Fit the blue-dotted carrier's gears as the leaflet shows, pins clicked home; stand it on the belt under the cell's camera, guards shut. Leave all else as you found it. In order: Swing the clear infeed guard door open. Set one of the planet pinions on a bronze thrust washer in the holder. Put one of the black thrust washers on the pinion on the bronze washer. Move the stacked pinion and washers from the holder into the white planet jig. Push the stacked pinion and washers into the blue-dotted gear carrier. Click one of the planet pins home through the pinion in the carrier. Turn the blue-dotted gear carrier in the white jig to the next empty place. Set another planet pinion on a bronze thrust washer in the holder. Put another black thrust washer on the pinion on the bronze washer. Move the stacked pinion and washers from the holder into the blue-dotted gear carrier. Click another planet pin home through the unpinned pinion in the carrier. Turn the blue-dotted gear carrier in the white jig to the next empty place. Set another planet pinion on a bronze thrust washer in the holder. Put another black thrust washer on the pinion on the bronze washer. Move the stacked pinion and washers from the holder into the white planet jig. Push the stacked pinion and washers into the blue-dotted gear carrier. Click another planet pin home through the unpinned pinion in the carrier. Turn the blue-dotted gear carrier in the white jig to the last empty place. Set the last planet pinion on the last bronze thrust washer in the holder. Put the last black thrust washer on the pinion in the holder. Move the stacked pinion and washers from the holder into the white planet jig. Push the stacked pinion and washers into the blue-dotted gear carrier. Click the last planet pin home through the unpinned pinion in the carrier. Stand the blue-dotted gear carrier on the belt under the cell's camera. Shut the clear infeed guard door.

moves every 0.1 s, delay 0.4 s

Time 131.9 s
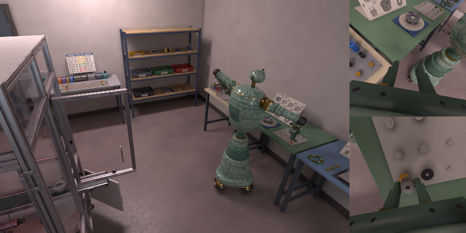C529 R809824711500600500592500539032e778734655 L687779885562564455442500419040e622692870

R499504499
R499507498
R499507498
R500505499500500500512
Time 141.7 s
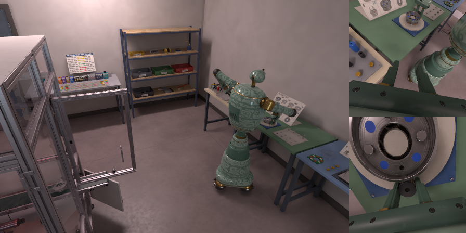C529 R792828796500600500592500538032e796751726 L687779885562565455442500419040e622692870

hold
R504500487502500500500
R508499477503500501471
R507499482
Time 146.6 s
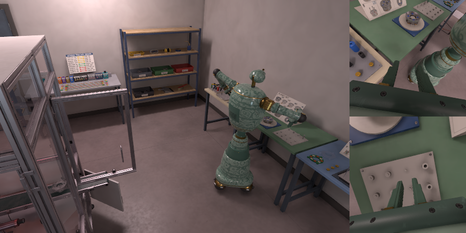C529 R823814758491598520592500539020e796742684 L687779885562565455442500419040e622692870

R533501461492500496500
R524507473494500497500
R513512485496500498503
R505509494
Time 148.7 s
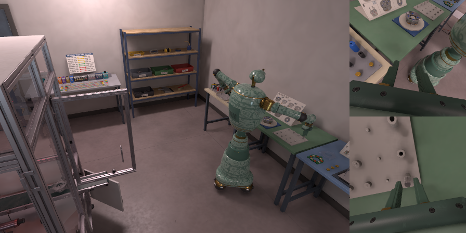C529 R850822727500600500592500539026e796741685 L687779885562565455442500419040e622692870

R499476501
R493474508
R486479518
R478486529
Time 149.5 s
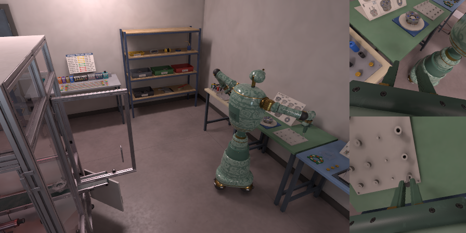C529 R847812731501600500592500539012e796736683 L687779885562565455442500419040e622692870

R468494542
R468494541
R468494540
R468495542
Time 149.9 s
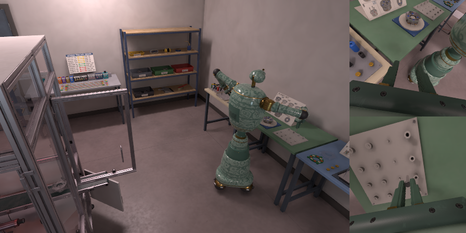C529 R834809748501600499592500539012e798735687 L687779885562565455442500419040e622692870

R468497541e503508531
R468498542
R468499542
R469499541500501500500
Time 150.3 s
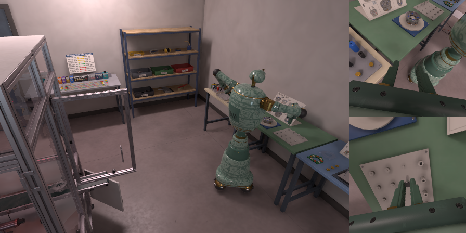C529 R822807763500600500592500539012e801735697 L687779885562565455442500419040e622692870

R469500540
R469500541
R469501540501500500500
R475504531
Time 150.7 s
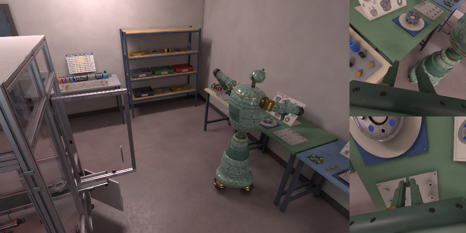C529 R806805783500600499592500539012e801738712 L687779885562565455442500419040e622692870

R482506522
R491504511
hold
R500500500
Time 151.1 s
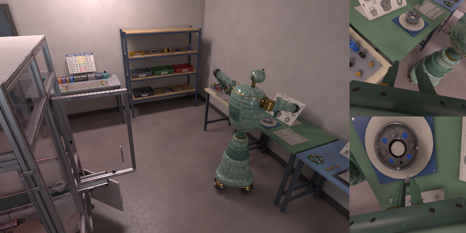C529 R792806801500600499592500538012e799740729 L687779885562565455442500419040e622692870

hold
R500500500
R501503499
R502508498
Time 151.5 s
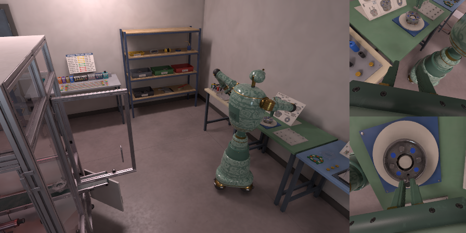C529 R787808807500600500592500538012e797741735 L687779885562565455442500419040e622692870

R502510498
R500511499
R499512500
R500513500
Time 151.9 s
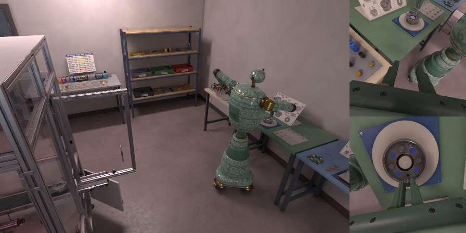C529 R788809807500600500592500538012e796742735 L687779885562565455442500419040e622692870

R500512500
R500510499
R500507499
hold
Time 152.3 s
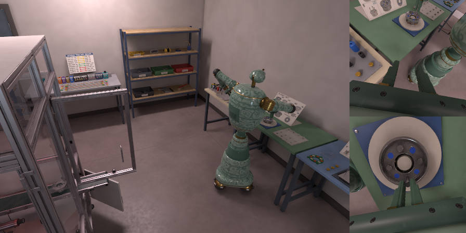C529 R788814807500600500592500538012e796745735 L687779885562565455442500419040e622692870

hold
R499505501
R498506501
R498509501
R499512501
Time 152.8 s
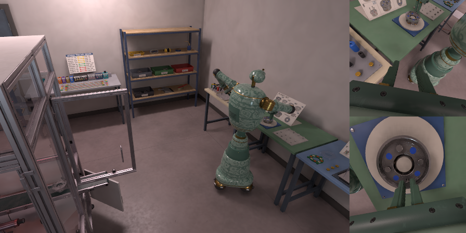C529 R788817807500600500592500538012e795746735 L687779885562565455442500419040e622692870

R499513501
R499512501
R499512501
R499512501
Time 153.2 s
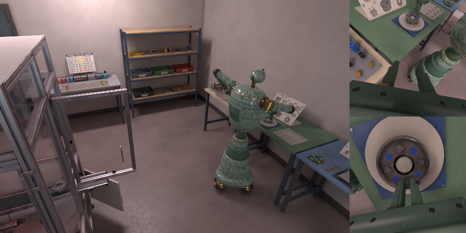C529 R788818807501600500592499538012e795747736 L687779885562565455442500419040e622692870

hold
R499506501
hold
hold
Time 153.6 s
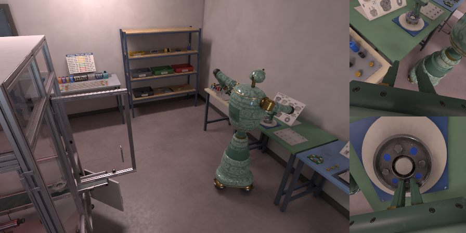C529 R788821807500600500592500538012e794749736 L687779885562565455442500419040e622692870

R499502501
R498499502e499504500
hold
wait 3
R498499502501500501510 L521508495500493500500
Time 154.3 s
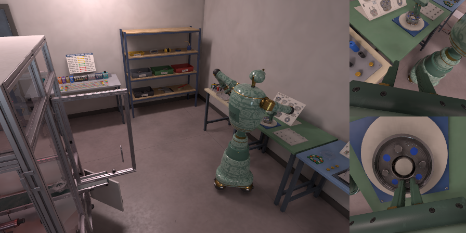C529 R788821807501600499592500538012e794750736 L687779885562565455442500419040e622692870

R498498502501500501507 L542516489500487501500
R498493503 L551519485500484501500
R498488505500500500500 L551519485501483501500
R496491510 L550519485501483501500
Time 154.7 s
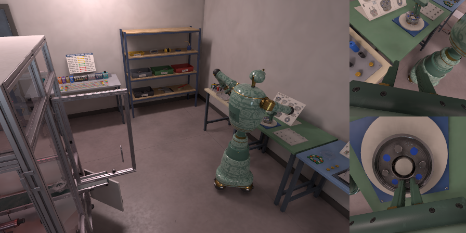C529 R788821807501600499592500538012e794750736 L687779885562565455442500419040e622692870

R494498514 L548519485501483501500
R494502517 L546519483501483501500
R494503516 L544519480501484500506
R496501509 L541518476500487498500
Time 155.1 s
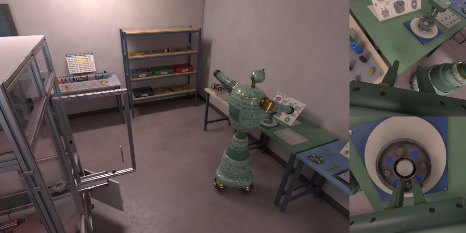C529 R787819808500600500592500538019e794749737 L707787880569565469460500408040e625698876

R498500503 L538517473499491495512
L535515469498498490500
L532513466497504485514
L528513463496507483500
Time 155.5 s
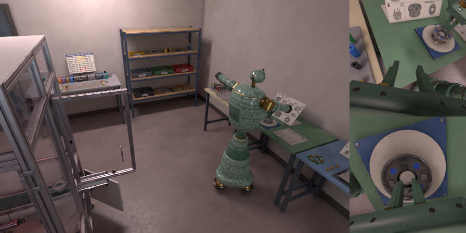C529 R784819815500600500592500538019e791749744 L727796873574566487482500402046e634710887

L525513460496508483513
L524513457496509483500
L522513456496509483513
L521514456496508483500
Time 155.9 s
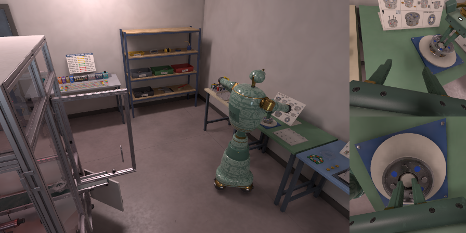C529 R784819816500600500592500538019e790749745 L741802862581558489488499401071e647728894

L521514457495508484512
L521513460496507485500e537540484
L522512464497506486500e535535481
L522511474498504492500
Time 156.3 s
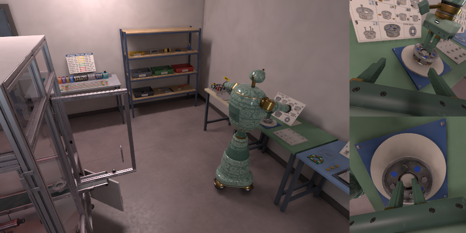C529 R784819816500600500592500538019e790749745 L752808846590536476475498403097e664744896

L519510484
L511506493500500500500
L504502498
hold
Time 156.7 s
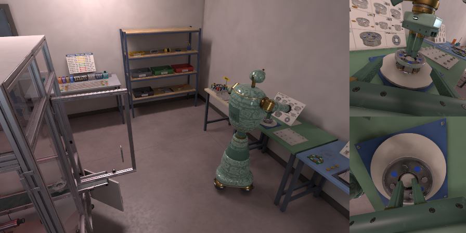C529 R784819816500600500592500538019e790749745 L762814828593512465464500407110e680762889

hold
R500506498
R501511498
R501510498
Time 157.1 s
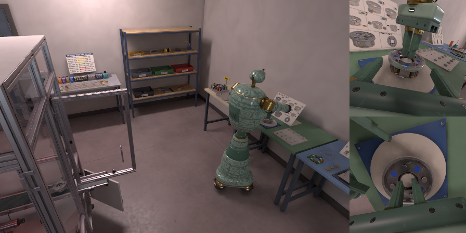C529 R784819816500600500592500538019e790749745 L769818822592507462462500407110e685766886

R500505499
R500503500
R500502500500500500521
R500501500500499500500
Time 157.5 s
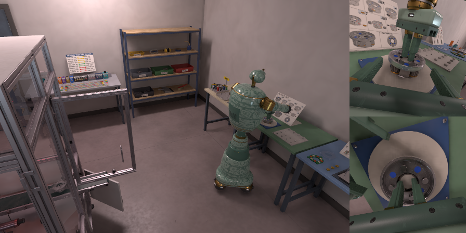C529 R784822815500600500592500538019e790750744 L769818822592507462462500407110e685766886

hold
R500501499500499500500
R500501499500498500500
hold
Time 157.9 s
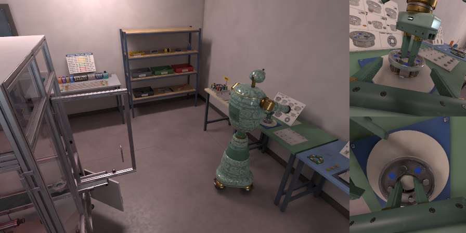C529 R784823815500600500592500538026e789751744 L769818822592507462462500407110e685766886

R500501500500498500500
R500499500
R500496500
R500491500
R500486500
